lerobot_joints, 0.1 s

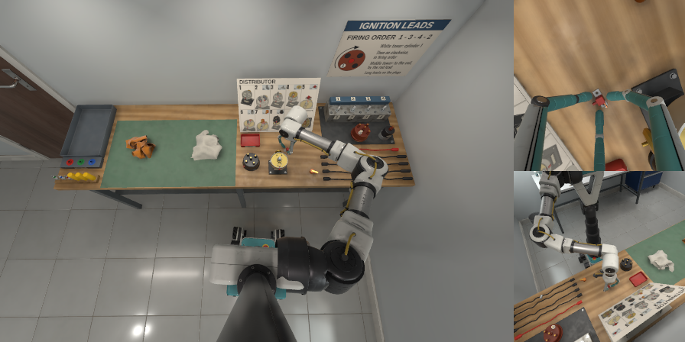R joints 69 32 -88 90 71 -81 -68, 608 -136 828, 0 -1 -100, -61 79 0, 29, tips 0 -21 200, 18 10 199, -19 11 199. Torso joints 423. Base. Camera 41 -3 1922, 36 3 -93, 6 -100 0
{"j1.pos": 69.1, "j2.pos": 32.3, "j3.pos": -87.9, "j4.pos": 90.0, "j5.pos": 71.4, "j6.pos": -81.2, "j7.pos": -68.4, "grip.pos": 17, "thumb_x.pos": 0.0, "thumb_y.pos": -20.9, "thumb_z.pos": 199.7, "index_x.pos": 18.2, "index_y.pos": 10.4, "index_z.pos": 199.2, "middle_x.pos": -18.5, "middle_y.pos": 10.9, "middle_z.pos": 199.4, "t1.pos": 422.8, "forward.pos": 0.0, "left.pos": 0.0, "turn_left.pos": 0.0}

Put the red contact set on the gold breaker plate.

{"j1.pos": 68.2, "j2.pos": 31.8, "j3.pos": -88.2, "j4.pos": 89.1, "j5.pos": 70.5, "j6.pos": -80.2, "j7.pos": -68.4, "grip.pos": 17, "thumb_x.pos": 0.0, "thumb_y.pos": -20.7, "thumb_z.pos": 199.6, "index_x.pos": 18.2, "index_y.pos": 10.6, "index_z.pos": 199.2, "middle_x.pos": -18.7, "middle_y.pos": 10.9, "middle_z.pos": 199.3, "t1.pos": 422.8, "forward.pos": 0.0, "left.pos": -0.1, "turn_left.pos": 0.0}
